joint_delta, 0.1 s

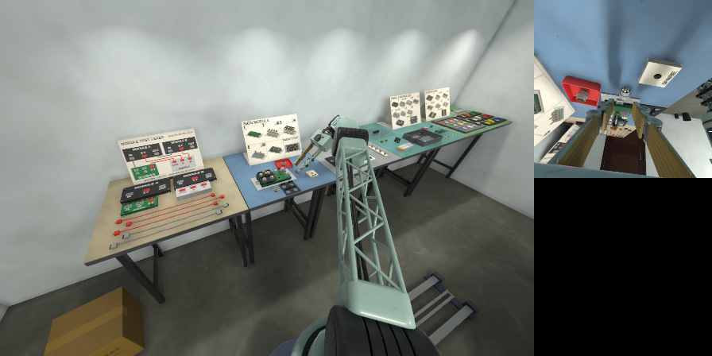R joints 39 81 27 36 106 48, 884 -435 915, -4 76 -65, -100 -6 0, 46. Torso joints 152. Camera 58 174 1594, 72 -32 -62, -41 -91 0

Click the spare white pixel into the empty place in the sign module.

R500502503500496496500
